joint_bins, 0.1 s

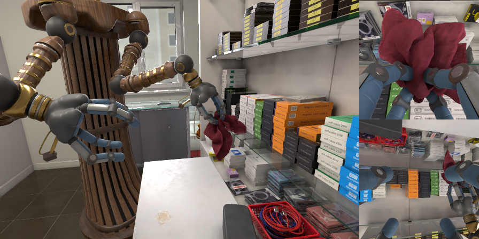R joints 74 41 -63 88 94 -78 -110, 730 -391 1114, 44 76 -47, -44 64 63, 109, tips 0 -65 179, 64 0 179, 0 64 179, -64 0 179. L joints -67 50 71 91 -66 -79 -12, 768 83 1062, 37 37 -85, -93 7 -37, 15, tips 0 18 178, 22 0 179, 1 -17 180, -19 1 179. Torso joints 517. Camera 1159 -672 1273, -61 75 -24, 78 62 -4

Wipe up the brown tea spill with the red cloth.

128 128 128 128 128 128 128 143 128 128 128 128 128 128 128 128 128 128 128 128 128 128 128 128 128 128 128 1 128 128 128 128 128 128 128 128 128 128 128 128 128
